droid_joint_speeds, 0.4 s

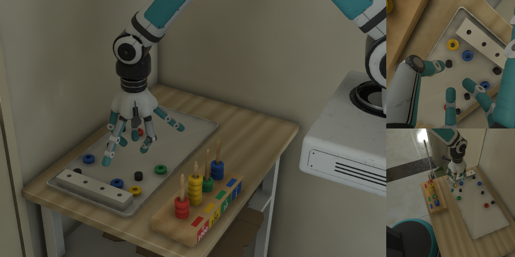R joints -13 41 102 0 37 32, 584 121 139, -1 0 -100, 94 -33 -1, 41, tips 0 -28 147, 112 -36 130, 17 23 147, -16 23 147, -111 -36 131. Torso joints 765. Base. Camera -53 1099 915, 38 -76 -53, -89 -46 3

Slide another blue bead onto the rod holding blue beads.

[-0.05, 0.53, -0.51, -0.02, -0.02, 0.31, 0.74, 0.000, 0.000, 0.000, 0.000, 0.000, 0.000, 0.000, 0.000, 0.000, 0.000, 0.000, 0.000, -0.002, -0.002, -0.002, 0.000, 0.000, 0.000, 0.000]
